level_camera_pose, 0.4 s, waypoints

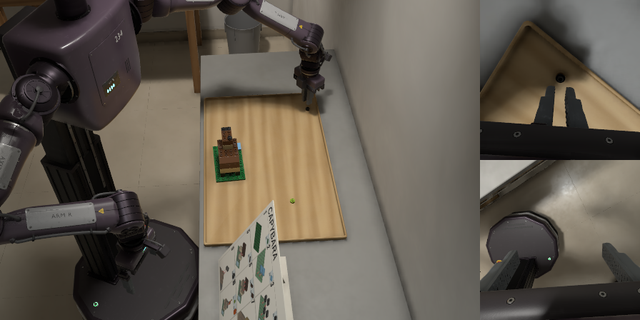R -279 1158 701, 0 100 0, -37 0 -93, 110. L 210 1227 1435, 0 100 0, 59 0 -81, 13. Base. Camera 1286, -2 73 68, 100 3 0
R430789425500600500463500407110 L553807609500600500559500419013 B500500500

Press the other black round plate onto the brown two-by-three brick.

L553809609
